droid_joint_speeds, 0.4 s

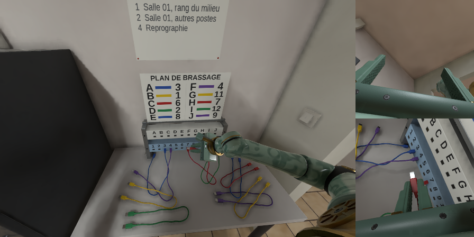R joints 13 64 -21 131 57 -65 1, 460 -279 1043, 71 25 -66, 68 -45 57, 12. L joints -19 14 24 133 -143 -80 -82, 219 348 1301, 0 -14 99, -90 -44 -6, 110. Torso joints 408. Base. Head -25 32. Camera 125 -38 1467, 77 -36 -53, -42 -91 0

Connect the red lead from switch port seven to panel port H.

[0.17, -0.63, -0.17, 0.19, -0.96, -1.45, 0.90, 1.00, 0.00, 0.00, 0.00, 0.00, 0.00, 0.00, 0.00, 0.00, 0.000, 0.000, 0.000, 0.000, 0.00, 0.00]
